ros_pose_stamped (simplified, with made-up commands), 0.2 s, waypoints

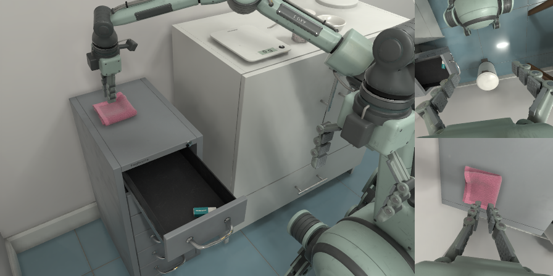R 558 -698 718, 0 -26 -97, 1 97 -26, 16. L 407 -5 870, 0 0 -100, 0 100 0, 116. Camera 809 193 1283, -43 -64 -63, -84 54 2
right_pose: {position: {x: 0.5582, y: -0.6983, z: 0.7180}, orientation: {x: -0.006, y: -0.992, z: 0.129, w: 0.002}}
right_gripper: {position: 0.0159}
left_pose: {position: {x: 0.4071, y: -0.0047, z: 0.8699}, orientation: {x: 0.000, y: -1.000, z: 0.000, w: 0.001}}
left_gripper: {position: 0.1160}

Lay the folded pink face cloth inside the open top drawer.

right_pose: {position: {x: 0.5620, y: -0.6841, z: 0.7225}, orientation: {x: -0.006, y: -0.992, z: 0.124, w: 0.002}}
left_pose: {position: {x: 0.4071, y: -0.0046, z: 0.8698}, orientation: {x: 0.000, y: -1.000, z: 0.000, w: 0.000}}
